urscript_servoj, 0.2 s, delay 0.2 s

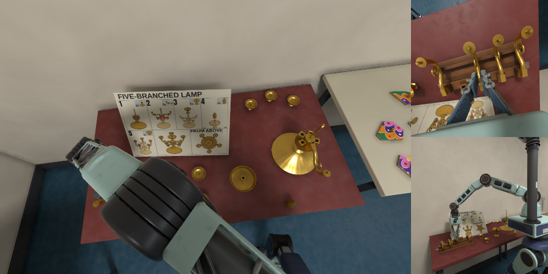R joints -49 61 8 71 -9 49 53, 391 500 82, -1 0 -100, -10 100 1, 11. Torso joints 365. Base. Camera 214 183 814, 43 3 -90, -2 -100 -4
servoj([-0.8622, 1.0618, 0.1388, 1.2316, -0.1489, 0.8589, 0.9284])
rq_move(236)
set_torso([0.365])
set_base([0.000, 0.000, 0.0000])

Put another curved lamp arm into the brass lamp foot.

servoj([-0.8263, 0.9155, 0.1168, 1.3418, -0.1030, 0.8936, 1.0056])
rq_move(255)
